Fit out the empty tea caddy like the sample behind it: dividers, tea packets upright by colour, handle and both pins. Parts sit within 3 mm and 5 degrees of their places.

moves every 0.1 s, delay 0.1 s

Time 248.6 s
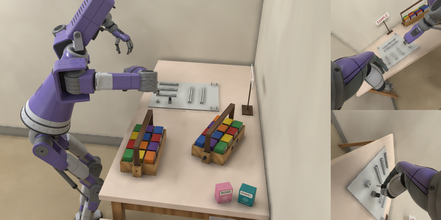C532 R491745692574567491512500599004t515533624i516559626m507545564r490542558e482686608 L440710752500600500401500517038t516480625i521427626m504427626r487426622e347688765

R508498486503503502500e501496484
R516494472506506505500e501497464
R520491460509508507500e498497448
R523488452510509508500e493496438
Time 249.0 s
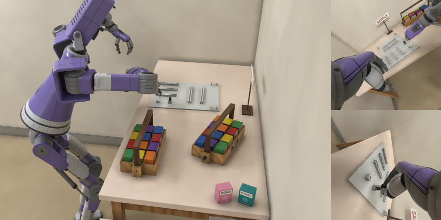C532 R497743682569572491519494598004t515533624i516559626m507545564r490542558e482684595 L440710752500600500401500517038t516480625i521427626m504427626r487426622e347687765

R521488449511510508500e487497435
R518488448511510508500e481496437
R516488448511510508500e476494440
R514488446511510508500
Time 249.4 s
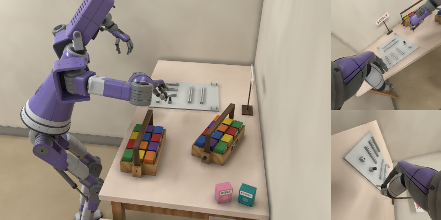C532 R504739662560580494533482593004t515533624i516559626m507545564r490542558e477683574 L440710752500600500401500517038t516480625i521427626m504427626r487426622e347687765

R512487445510510508500
R510486445510510508500
R507488446510510508500
R506487445511510508500e451496457
